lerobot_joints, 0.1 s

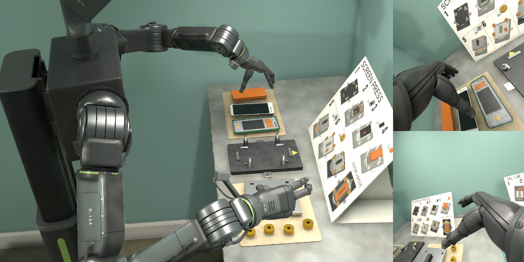R joints -17 38 46 124 91 -59 31, 423 -365 271, 42 79 -44, 91 -36 22, 81, tips 13 -11 103, 20 89 104, 5 90 105, -8 34 56, -18 33 50. L joints 53 52 -54 114 43 -81 52, 540 212 154, 0 0 -100, -100 0 0, 81, tips 13 10 103, 18 -89 104, 3 -90 105, -11 -90 102, -24 -88 86. Torso joints 772. Base. Camera 144 -1103 992, 12 80 -59, 98 -19 -7
{"right_j1.pos": -17.0, "right_j2.pos": 38.1, "right_j3.pos": 45.7, "right_j4.pos": 124.1, "right_j5.pos": 90.7, "right_j6.pos": -59.1, "right_j7.pos": 31.3, "right_grip.pos": 100, "right_thumb_x.pos": 12.7, "right_thumb_y.pos": -10.6, "right_thumb_z.pos": 103.2, "right_index_x.pos": 19.7, "right_index_y.pos": 88.9, "right_index_z.pos": 104.3, "right_middle_x.pos": 5.2, "right_middle_y.pos": 89.6, "right_middle_z.pos": 105.3, "right_ring_x.pos": -8.2, "right_ring_y.pos": 33.6, "right_ring_z.pos": 55.9, "right_little_x.pos": -18.2, "right_little_y.pos": 32.5, "right_little_z.pos": 50.5, "left_j1.pos": 53.2, "left_j2.pos": 51.6, "left_j3.pos": -53.6, "left_j4.pos": 113.9, "left_j5.pos": 42.9, "left_j6.pos": -80.8, "left_j7.pos": 51.8, "left_grip.pos": 100, "left_thumb_x.pos": 12.6, "left_thumb_y.pos": 10.3, "left_thumb_z.pos": 103.3, "left_index_x.pos": 17.7, "left_index_y.pos": -89.0, "left_index_z.pos": 104.3, "left_middle_x.pos": 3.4, "left_middle_y.pos": -89.5, "left_middle_z.pos": 105.3, "left_ring_x.pos": -10.6, "left_ring_y.pos": -90.1, "left_ring_z.pos": 102.1, "left_little_x.pos": -23.7, "left_little_y.pos": -87.9, "left_little_z.pos": 85.8, "t1.pos": 771.5, "forward.pos": 0.0, "left.pos": 0.0, "turn_left.pos": 0.0}

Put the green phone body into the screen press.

{"right_j1.pos": -12.6, "right_j2.pos": 40.5, "right_j3.pos": 37.3, "right_j4.pos": 124.5, "right_j5.pos": 87.7, "right_j6.pos": -57.9, "right_j7.pos": 26.6, "right_grip.pos": 100, "right_thumb_x.pos": 12.5, "right_thumb_y.pos": -10.3, "right_thumb_z.pos": 103.3, "right_index_x.pos": 19.2, "right_index_y.pos": 89.0, "right_index_z.pos": 104.3, "right_middle_x.pos": 4.8, "right_middle_y.pos": 89.6, "right_middle_z.pos": 105.3, "right_ring_x.pos": -8.3, "right_ring_y.pos": 33.9, "right_ring_z.pos": 55.3, "right_little_x.pos": -18.1, "right_little_y.pos": 32.5, "right_little_z.pos": 50.4, "left_j1.pos": 53.2, "left_j2.pos": 51.6, "left_j3.pos": -53.7, "left_j4.pos": 113.9, "left_j5.pos": 42.9, "left_j6.pos": -80.7, "left_j7.pos": 51.7, "left_grip.pos": 100, "left_thumb_x.pos": 12.6, "left_thumb_y.pos": 10.3, "left_thumb_z.pos": 103.3, "left_index_x.pos": 17.8, "left_index_y.pos": -89.0, "left_index_z.pos": 104.3, "left_middle_x.pos": 3.4, "left_middle_y.pos": -89.5, "left_middle_z.pos": 105.3, "left_ring_x.pos": -10.6, "left_ring_y.pos": -90.1, "left_ring_z.pos": 102.1, "left_little_x.pos": -23.7, "left_little_y.pos": -87.9, "left_little_z.pos": 85.8, "t1.pos": 771.6, "forward.pos": -0.1, "left.pos": 0.1, "turn_left.pos": 0.0}
